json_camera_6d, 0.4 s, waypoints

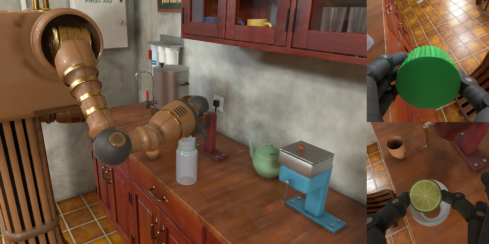R 15 45 1233, -14 41 90, 98 -7 19, 35, tips 0 -30 145, 23 78 145, 0 22 146, -23 77 145. L -352 101 1410, 36 75 -56, -92 38 -7, 69, tips 0 44 145, 23 -36 147, 0 -43 147, -23 -37 147. Camera 704, 1 -93 -36
{"right": {"position": [0.015, 0.045, 1.233], "rotation": [-0.136, -0.908, 0.396, 0.980, -0.065, 0.188], "gripper": 0.035, "thumb": [0.000, -0.030, 0.145], "index": [0.023, 0.078, 0.145], "middle": [0.000, 0.022, 0.146], "ring": [-0.023, 0.077, 0.145]}, "left": {"position": [-0.352, 0.101, 1.410], "rotation": [-0.161, -0.538, -0.828, -0.921, 0.384, -0.070], "gripper": 0.069, "thumb": [0.000, 0.044, 0.145], "index": [0.023, -0.036, 0.147], "middle": [0.000, -0.043, 0.147], "ring": [-0.023, -0.037, 0.147]}}

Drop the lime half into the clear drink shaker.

{"right": {"position": [0.016, 0.046, 1.233], "rotation": [-0.136, -0.908, 0.397, 0.980, -0.064, 0.188], "gripper": 0.031, "thumb": [0.000, -0.036, 0.148], "index": [0.023, 0.076, 0.145], "middle": [0.000, 0.025, 0.148], "ring": [-0.023, 0.077, 0.145]}, "left": {"position": [-0.351, 0.101, 1.410], "rotation": [-0.162, -0.538, -0.827, -0.921, 0.383, -0.069], "gripper": 0.054, "thumb": [0.000, 0.014, 0.139], "index": [0.023, -0.019, 0.144], "middle": [0.000, -0.025, 0.145], "ring": [-0.023, -0.019, 0.144]}}
